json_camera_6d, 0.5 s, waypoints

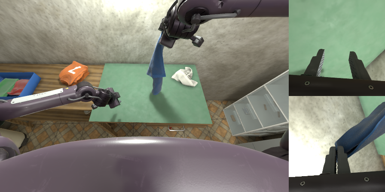R 96 -268 457, 1 -41 91, -38 84 38, 2. L -176 12 705, 10 1 99, -44 -90 6, 46. Base. Head 0 60. Camera 779, 0 -50 -87
{"right": {"position": [0.096, -0.268, 0.457], "rotation": [0.927, 0.345, 0.148, -0.375, 0.844, 0.383], "gripper": 0.002}, "left": {"position": [-0.176, 0.012, 0.705], "rotation": [-0.893, 0.442, 0.083, -0.439, -0.897, 0.057], "gripper": 0.046}, "base": [0.000, 0.000, 0.000], "head": [-0.001, 1.048]}

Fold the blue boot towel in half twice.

{"right": {"position": [0.093, -0.268, 0.463], "rotation": [0.833, 0.521, 0.184, -0.553, 0.783, 0.285], "gripper": 0.000}, "left": {"position": [-0.142, -0.003, 0.694], "rotation": [-0.764, 0.604, 0.226, -0.629, -0.775, -0.055], "gripper": 0.028}, "base": [0.000, 0.000, 0.000], "head": [0.000, 1.047]}
